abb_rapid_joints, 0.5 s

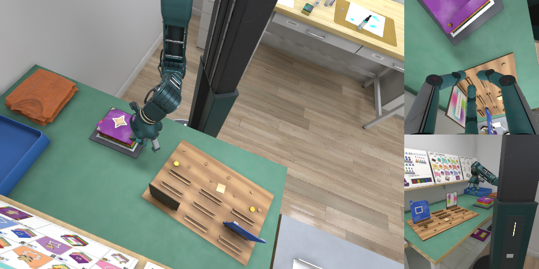R joints -72 -5 130 -37 -108 -112, 214 249 155, -3 14 -99, -98 17 6, 27, tips 0 -22 153, 19 11 153, -19 11 153. Torso joints 836. Base. Camera 215 558 863, -25 -39 -89, -95 26 15
MoveAbsJ [-72.4,-5.2,130.0,-37.4,-107.7,-111.8], vmax, fine, tool0;
g_MoveTo 26.6;
Set_thumb [0.0,-21.7,152.7];
Set_index [18.8,10.9,152.7];
Set_middle [-18.5,10.7,152.6];
Set_torso [835.6];
Set_base [0.0,0.0,0.0];

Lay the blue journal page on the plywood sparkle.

MoveAbsJ [-86.5,5.3,121.5,-34.4,-105.8,-108.1], vmax, fine, tool0;
g_MoveTo 27.7;
Set_thumb [0.0,-22.1,152.8];
Set_index [19.4,11.2,152.9];
Set_middle [-19.1,11.5,152.9];
Set_base [0.2,-0.1,0.0];
